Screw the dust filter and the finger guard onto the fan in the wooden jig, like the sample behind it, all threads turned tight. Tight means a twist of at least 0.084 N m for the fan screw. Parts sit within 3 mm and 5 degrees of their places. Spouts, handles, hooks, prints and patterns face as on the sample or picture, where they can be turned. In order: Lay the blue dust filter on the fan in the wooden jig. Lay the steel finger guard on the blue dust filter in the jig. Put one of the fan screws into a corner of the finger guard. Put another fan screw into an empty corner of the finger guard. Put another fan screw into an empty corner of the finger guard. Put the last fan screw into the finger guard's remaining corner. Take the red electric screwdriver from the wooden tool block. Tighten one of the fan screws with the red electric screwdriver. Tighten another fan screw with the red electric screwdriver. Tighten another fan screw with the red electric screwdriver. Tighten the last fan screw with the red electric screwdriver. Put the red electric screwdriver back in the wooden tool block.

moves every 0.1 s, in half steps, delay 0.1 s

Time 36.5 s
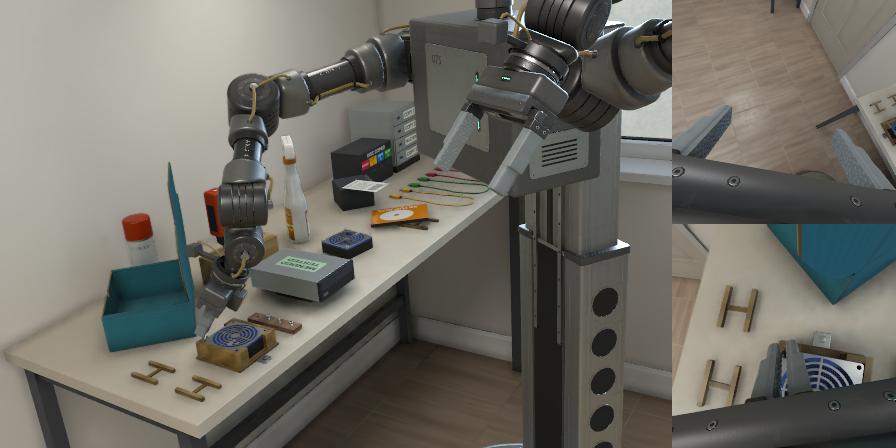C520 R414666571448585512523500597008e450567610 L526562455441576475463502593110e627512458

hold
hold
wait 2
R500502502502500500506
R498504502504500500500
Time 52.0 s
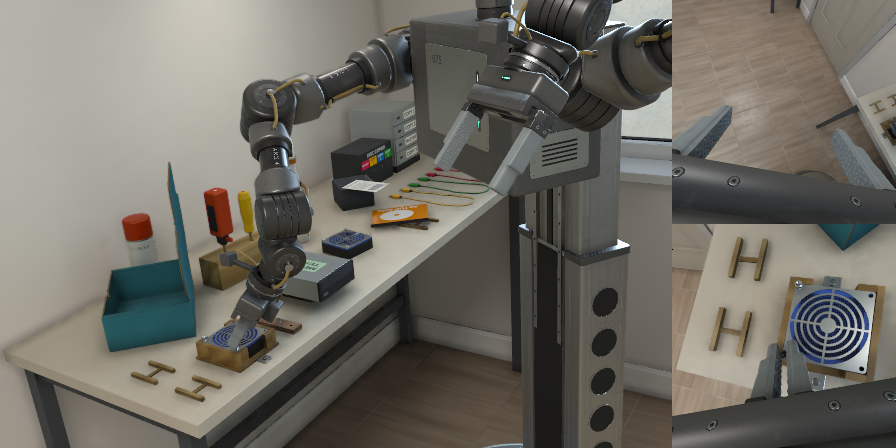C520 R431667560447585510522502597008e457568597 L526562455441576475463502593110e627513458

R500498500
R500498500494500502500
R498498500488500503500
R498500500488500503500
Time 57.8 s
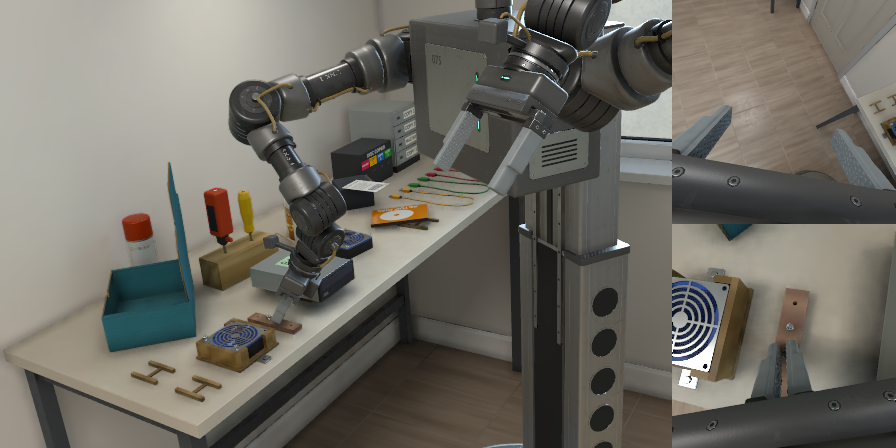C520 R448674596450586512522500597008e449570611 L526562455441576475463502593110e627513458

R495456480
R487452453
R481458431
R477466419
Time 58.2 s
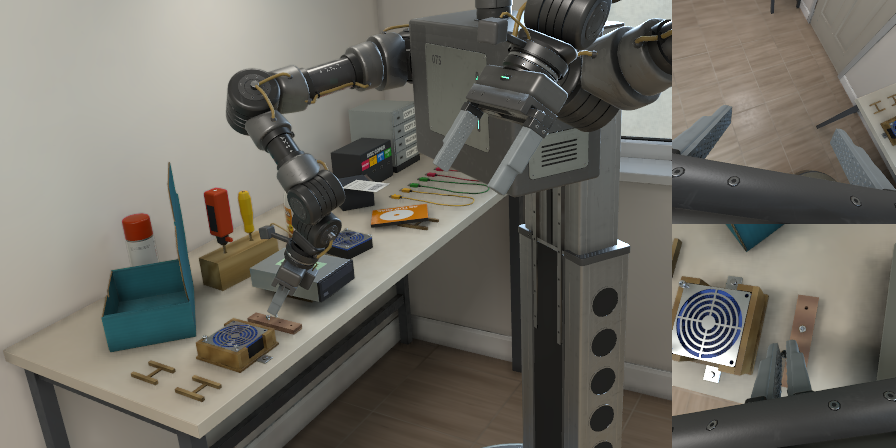C520 R446666589450586512522500597008e450563608 L526562455441576474463502593110e627513458

R479482427
R484502445
R492514468
R495512486
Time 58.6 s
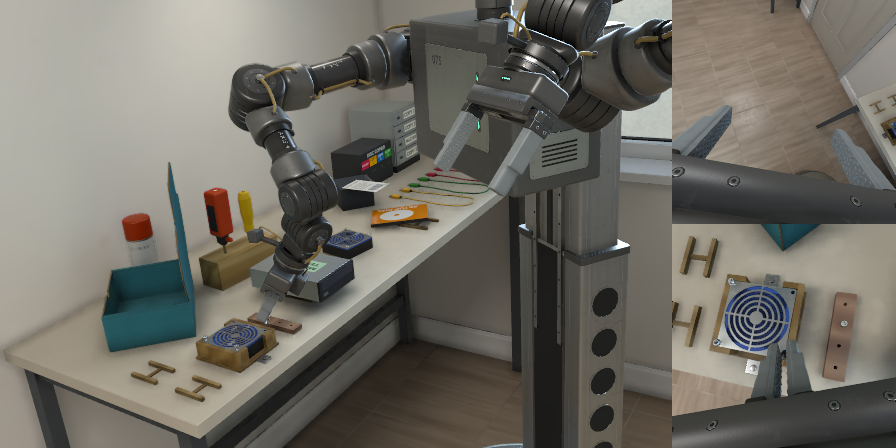C520 R443665577450586512523499597008e453563603 L526562455441576475463502593110e627513458

hold
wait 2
R500502500500500500506
R500506500
R500508500
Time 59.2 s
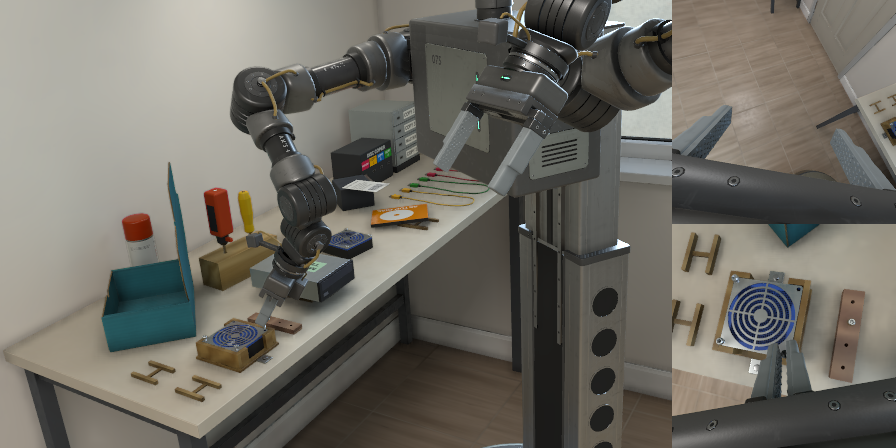C520 R443666577450586512522500597008e453563603 L526562455441576475463502593110e627513458

R500508500
R500506500
R500506500
R500508500
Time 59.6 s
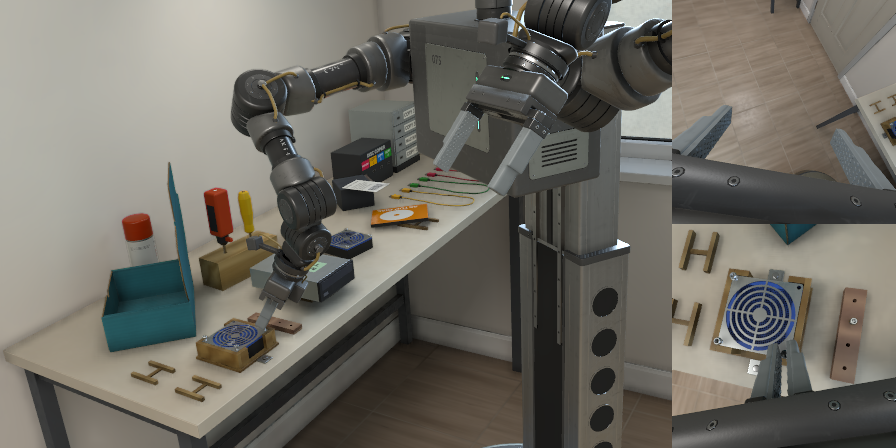C520 R443667577450586512522500597008e453564603 L526562455441576475463502593110e627513458

R500508500
hold
hold
R502502500500500500512
hold
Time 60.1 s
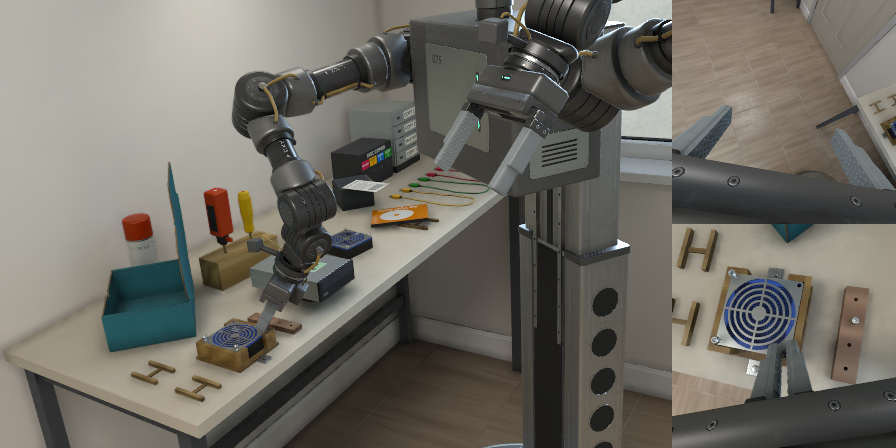C520 R443668577450586512522500597008e453565603 L526562455441576475463502593110e627513458

hold
R500502500
hold
hold
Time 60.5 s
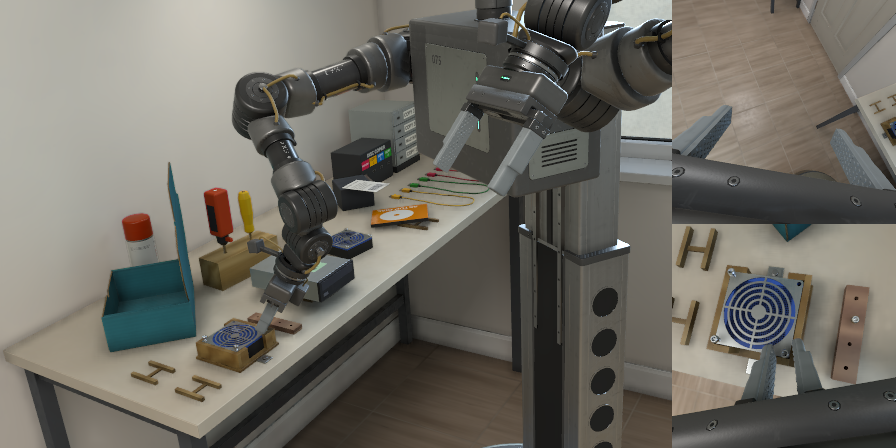C520 R443668577450586512522500597020e453566603 L526562455441576475463502593110e627513458

R500492502e500488498
R500478502e500478498
R501470510e494474506
R500476528e487476519
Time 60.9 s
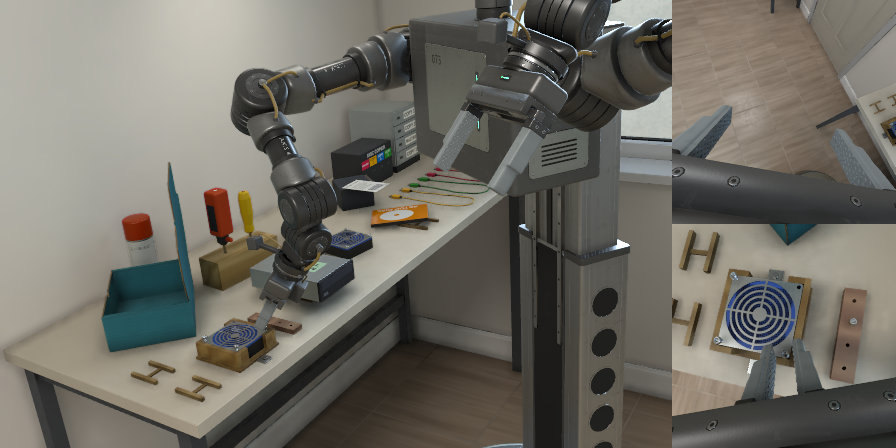C520 R443665577450586512522500597020e453562603 L526562455441576475463502593110e627513458

R497492552
R497506574
R498520588
R498526588
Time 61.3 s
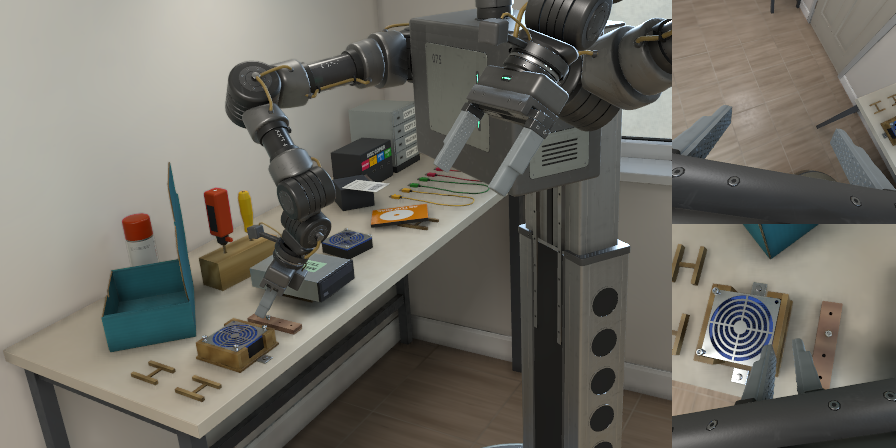C520 R442665589450586512522500598020e449561611 L526562455441576475463502593110e627513458

R499530570500500502500
R497530548
R500522526
R499512510
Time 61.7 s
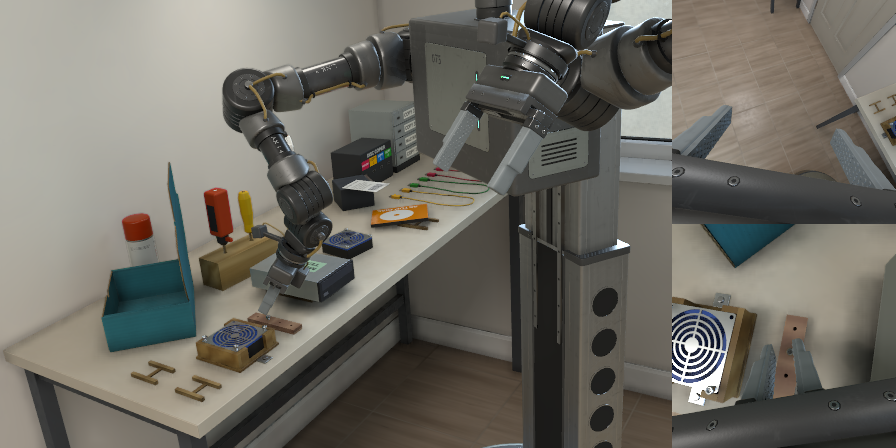C520 R442671600449585512522500598020e446566618 L526562455441576475463502593110e627513458

hold
hold
hold
R500506500
R500514500
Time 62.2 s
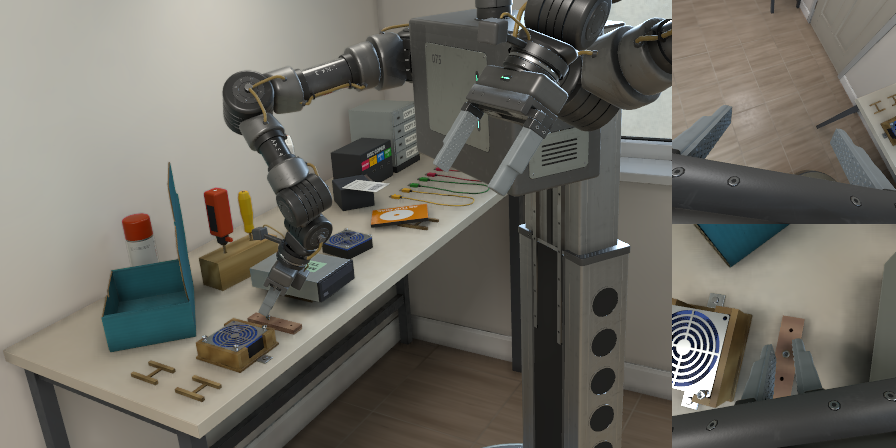C520 R442671600449585512522500598020e446567618 L526562455441576475463502593110e627512458

R500518500
R500516500
R500510500
hold
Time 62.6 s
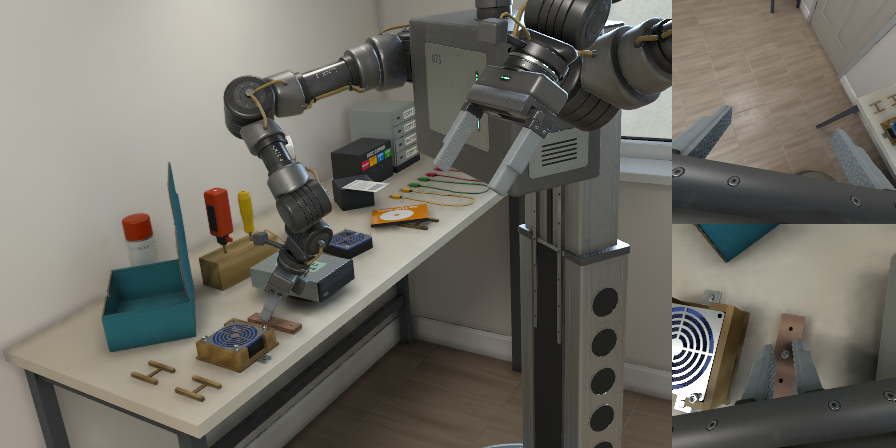C520 R442674600449585512522500597020e447569618 L526562455441576475463502593110e627512458

hold
hold
R500500502500500500480
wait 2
R500500500
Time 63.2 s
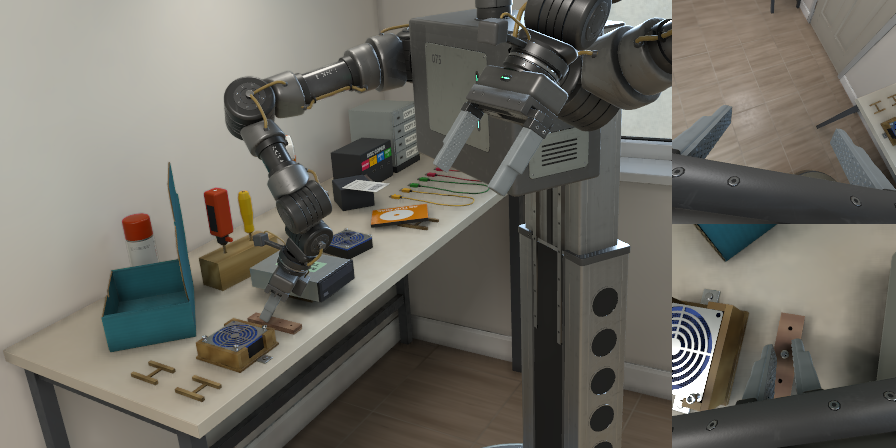C520 R442674600449585512522500598008e447569618 L526562455441576475463502593110e627512458

hold
hold
R500490500
R498472498
R483456489e492454501
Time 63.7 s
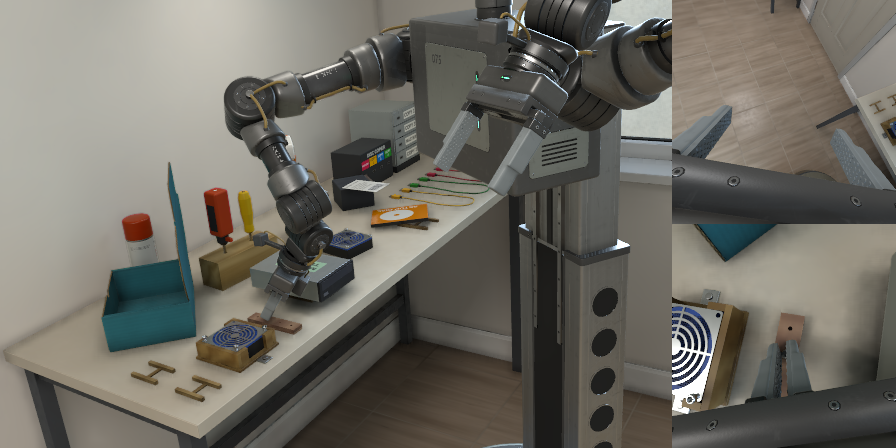C520 R442673600449585512522500598008e446568618 L526562455441576475463502593110e627513458

R460450473e494448502
R441456458e494452502
R433466450e496466502
R439484456e498490504
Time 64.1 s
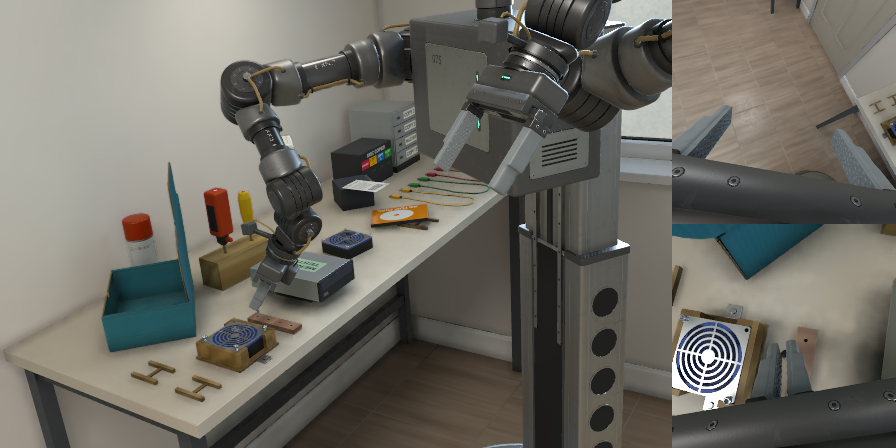C520 R434665595449585512522499597008e446559618 L526562455441576475463502593110e627513458

R454502467498500500500e495514512
R473514482e497530514
R487510493e497518510
R496504498
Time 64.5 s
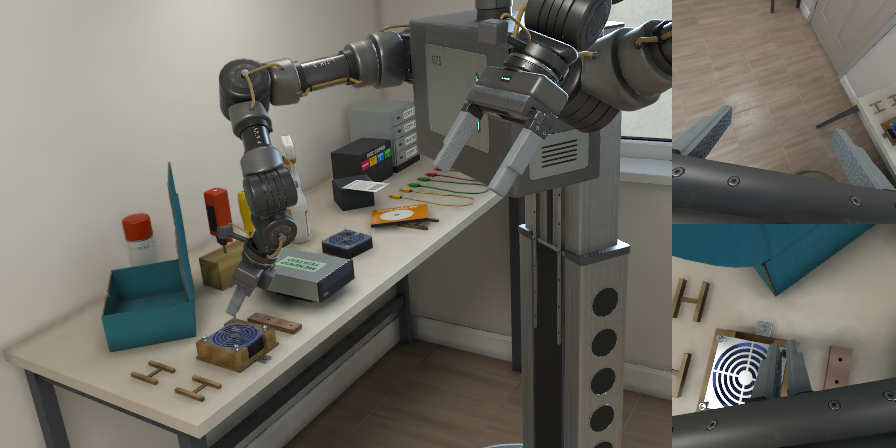C520 R426665589449585512523500597008e445562620 L526562455441576475463502593110e627513458

hold
R500500500
R500500500500500500506
R500502500504500500500
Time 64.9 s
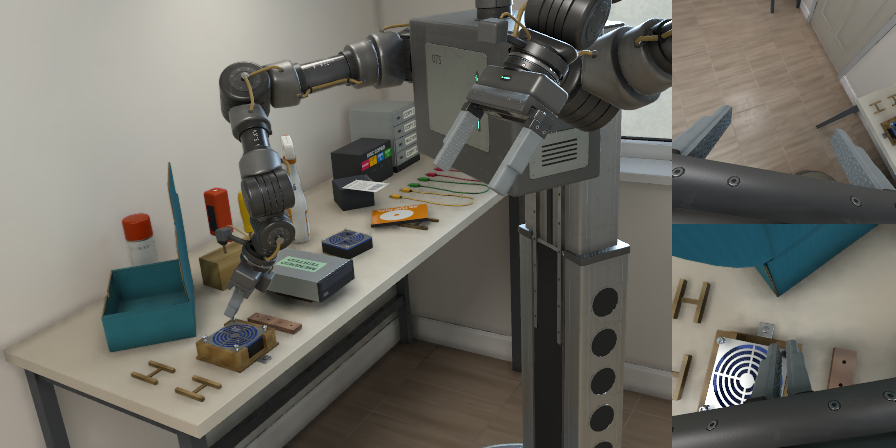C520 R426665589449585511522500597008e445562620 L526562455441576475463502593110e627513458

R500506500508500499500
R500506500
R500506502
R500506502
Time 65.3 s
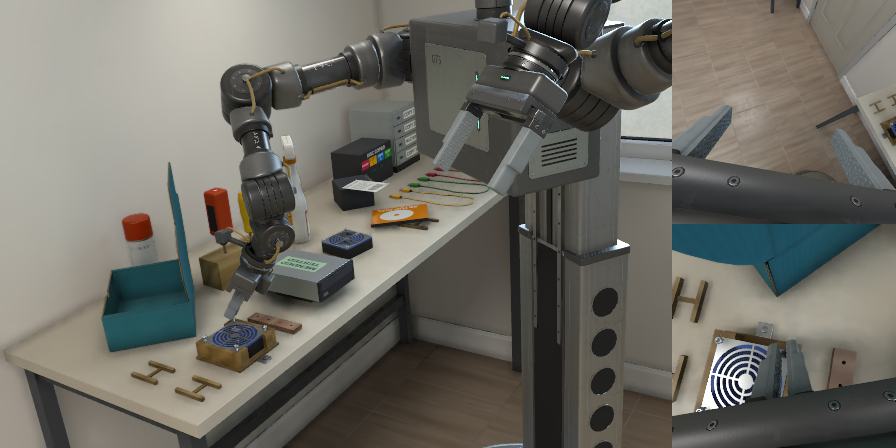C520 R426666589449585514522497597008e446564618 L526562455441576475463502593110e627513458

R500508502
R500508500
R500508500
hold
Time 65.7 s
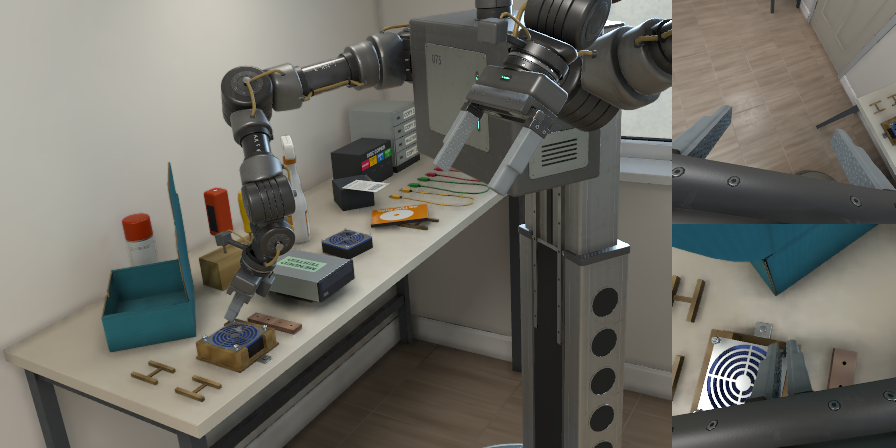C520 R426668589449585514522497597008e446565618 L526562455441576475463502593110e627513458

hold
hold
hold
R500502500500500500540
R500502500500500500540
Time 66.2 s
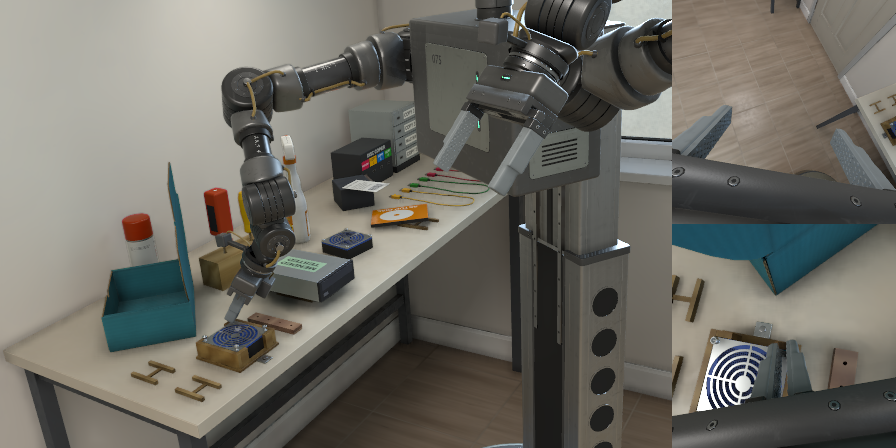C520 R426668589449585514522497597008e446565618 L526562455441576475463502593110e627513458

R500502500500500500540
R500500500500500500540
R500500500500500500540
hold
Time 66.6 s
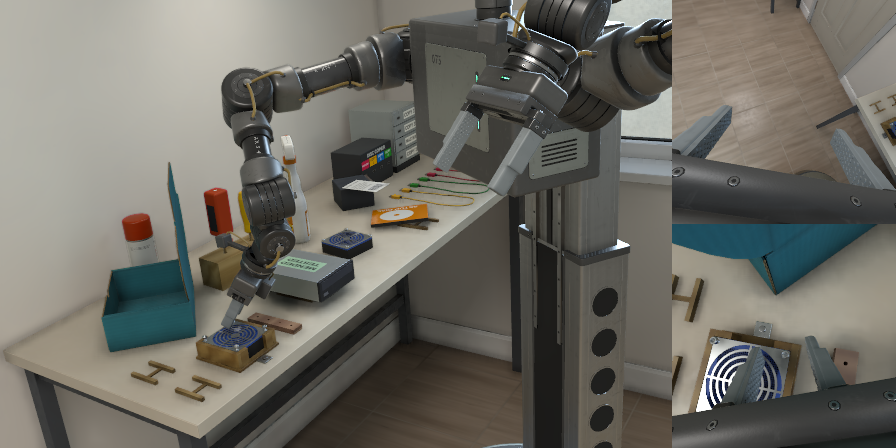C520 R426668589449585515522497597049e446565618 L526562455441576475463502593110e627513458

hold
hold
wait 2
R500490502500502498500
R500476504500504498500
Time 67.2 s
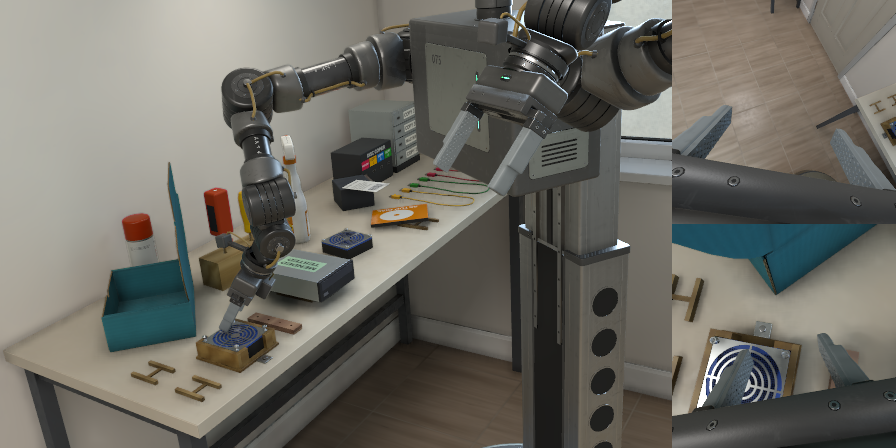C520 R426668589449585515522497597072e446565618 L526562455441576475463502593110e627513458

R503462512500514496500
R508454524498524494500
R508450536495534492500
R509448544495538490500e491446523
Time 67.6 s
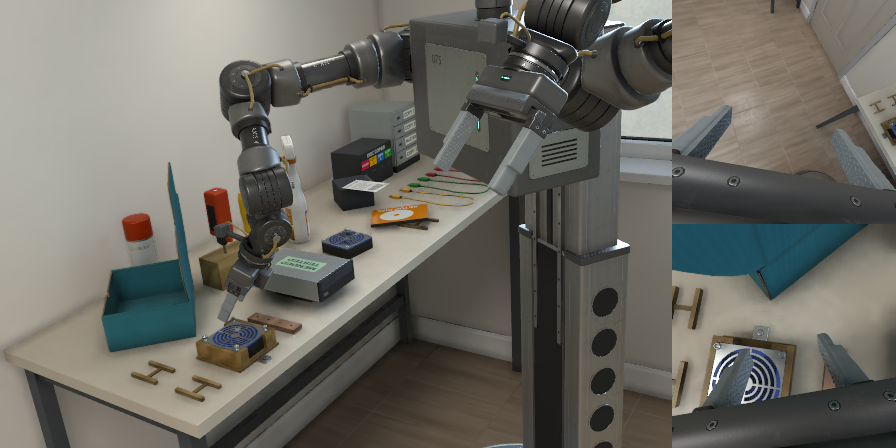C520 R427661591453586519532497595072e445559621 L526562455441576475463502593110e627513458

R509448546495542490500e494438524
R511448547495542490500e496438524
R513450547493542490500e496440532
R511448547493540490500e497440538
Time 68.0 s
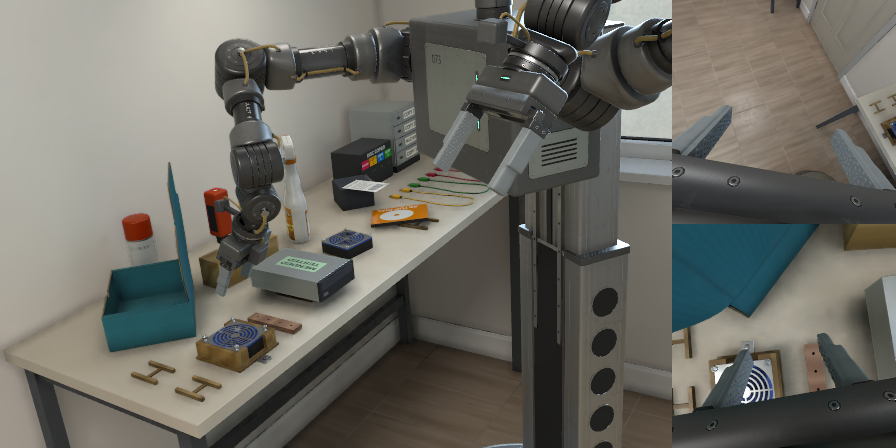C520 R429651600465590527556497583072e444547626 L526562455441576475463502593110e627513458

R511452547493540490500e495450548
R511452549493540492500
R509452548491540493500e498456558
R509452548492540495500e504444554
